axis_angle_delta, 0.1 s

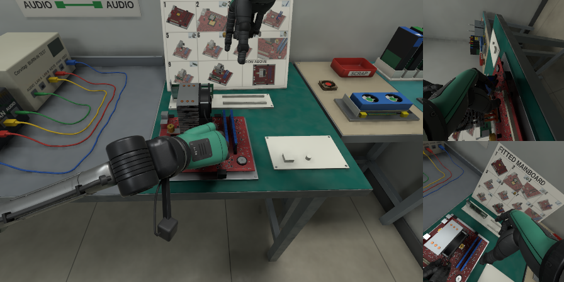R 640 -61 215, -20 14 -97, 97 17 -18, 67, tips 15 -8 124, 15 103 125, 6 44 74, -10 41 66, -21 39 60. L 500 -2 45, 69 4 -72, -18 98 -12, 11, tips 15 -30 125, 14 -68 126, 7 -44 75, -10 -40 66, -21 -39 60. Base. Camera 188 -2 402, 70 -2 -72, -2 -100 1

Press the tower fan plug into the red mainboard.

right position: 0.2 0.0 -0.1; rotation: -0.02 1.00 0.01 0.1; gripper: 6.7; thumb: 0.0 -0.1 0.0; index: 0.0 0.0 0.0; middle: 0.0 0.0 0.0; ring: 0.0 0.0 -0.1; little: -0.1 0.0 -0.1
left position: 0.2 0.3 -1.5; rotation: 0.68 0.70 0.21 2.3; gripper: 0.8; thumb: 0.0 0.0 0.0; index: 0.1 0.8 -0.1; middle: 0.0 0.0 0.0; ring: 0.0 0.0 0.0; little: 0.0 -0.1 -0.1
base: 0.0 0.0 0.0
